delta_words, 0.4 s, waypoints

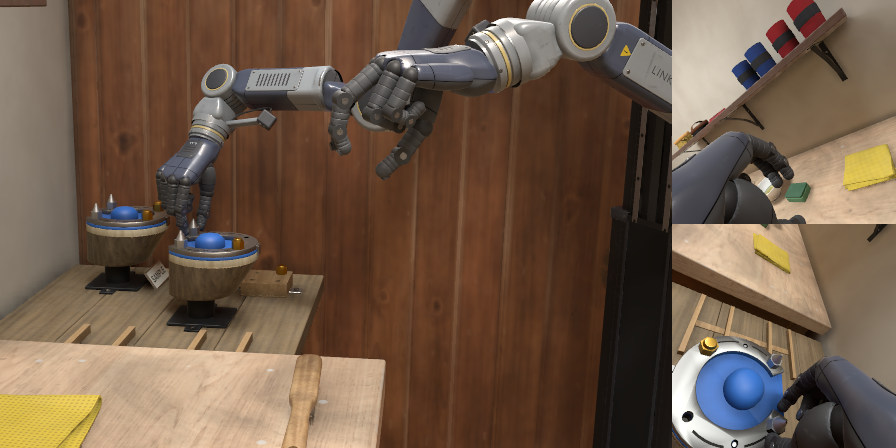R -224 357 1490, 0 100 1, -51 0 -86, 12, tips 15 27 125, 16 66 126, 7 43 74, -10 40 66, -21 39 59. L 31 141 898, -48 87 -13, 82 50 29, 36, tips 15 -21 125, 24 -72 125, 6 -72 125, -10 -40 66, -21 -39 59. Base. Camera 501, 0 23 97, 100 -2 0

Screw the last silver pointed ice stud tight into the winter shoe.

R up 1 away 2 ccw 43t500500500i500500500m500500500r500500500l500500500 L right 0 close 1t500500500i500500500m500500500r500500499l500500500 B500500500
